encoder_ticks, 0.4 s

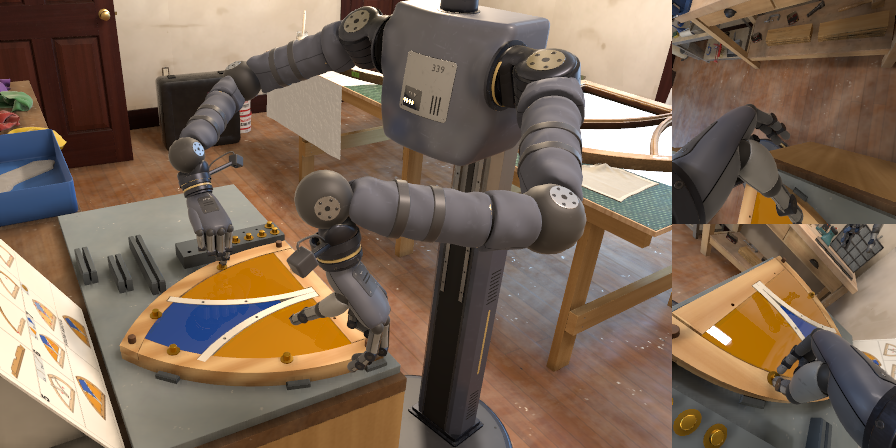R joints 49 55 -70 94 100 -53 -60, 478 -201 73, 1 3 -100, 12 99 3, 0, tips 15 37 124, 16 56 125, 7 42 70, -10 40 65, -21 39 59. L joints 67 38 -61 78 62 -115 154, 585 290 201, 18 -29 -94, 49 -80 34, 84, tips 3 26 116, 21 -73 126, 2 -74 126, -10 -40 67, -22 -39 60. Torso joints 830. Base. Camera 1041 787 761, -59 -66 -47, -76 65 3
2604,2671,1252,3118,3185,1447,1365,0,15,37,124,16,56,125,7,42,70,-10,40,65,-21,39,59,2814,2476,1349,2939,2751,739,3798,84,3,26,116,21,-73,126,2,-74,126,-10,-40,67,-22,-39,60,830,0,0,2048

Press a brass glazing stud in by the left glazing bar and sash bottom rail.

2594,2748,1262,3203,3222,1419,1318,11,15,28,125,15,65,126,7,42,73,-10,40,66,-21,39,59,2814,2477,1349,2942,2751,737,3800,83,3,25,115,21,-73,126,2,-74,126,-10,-41,66,-21,-39,59,830,0,0,2048
